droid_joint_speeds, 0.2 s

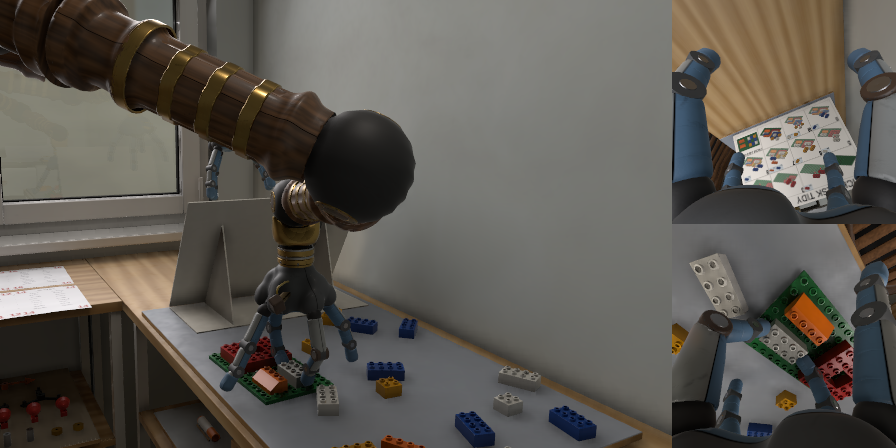R joints 50 70 -114 118 60 -80 -17, 518 -152 40, 1 0 -100, -4 100 0, 56, tips 0 -38 178, 123 0 175, 1 38 177, -115 0 177. L joints -5 81 85 78 -70 -104 132, 724 556 253, 10 -23 -97, 92 38 1, 195, tips 0 110 179, 110 0 179, 0 -110 179, -110 0 179. Torso joints 364. Base. Camera 34 -1056 469, 52 84 -18, 85 -52 2

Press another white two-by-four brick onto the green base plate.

[0.00, 0.01, 0.01, 0.01, 0.01, -0.01, 0.00, 0.79, 0.000, -0.063, 0.033, -0.012, 0.000, 0.011, 0.001, 0.084, 0.052, 0.000, 0.000, 0.000, 0.00, 0.00, 0.00, 0.00, 0.00, 0.00, 0.00, 0.00, 0.000, 0.000, 0.000, 0.000, 0.000, 0.000, 0.000, 0.000, 0.000, 0.000, 0.000, 0.000, -0.001, 0.000, 0.000, 0.00]
